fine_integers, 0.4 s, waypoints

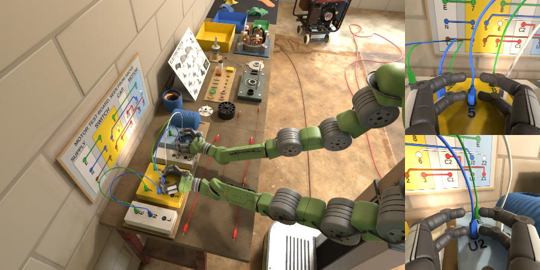R 822 -208 95, 97 -26 0, -26 -97 0, 20, tips 18 -19 130, 18 18 130, -18 18 130, -18 -18 130. L 823 37 97, 100 0 0, 0 -100 1, 20, tips 18 19 131, 18 -18 130, -18 -17 130, -18 17 130. Base. Camera 498 532 1042, 16 -63 -76, -97 -24 -1
82179,-20847,9469,20853,-2763,20784,2001,1833,-1851,13034,1842,1750,13023,-1842,1776,12998,-1842,-1752,13018,82345,3687,9717,22203,90,22122,2036,1847,1863,13097,1842,-1773,13014,-1842,-1739,13037,-1842,1734,13042,0,0,0

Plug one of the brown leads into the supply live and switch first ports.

75110,-20314,11488,23479,3281,19464,2113,1833,-1888,13062,1842,1895,13038,-1842,1833,13021,-1842,-1852,13018,74825,2246,11229,22715,-5093,18117,2144,1847,1915,13041,1842,-1873,13014,-1842,-1839,13037,-1842,1826,13075,24,0,2
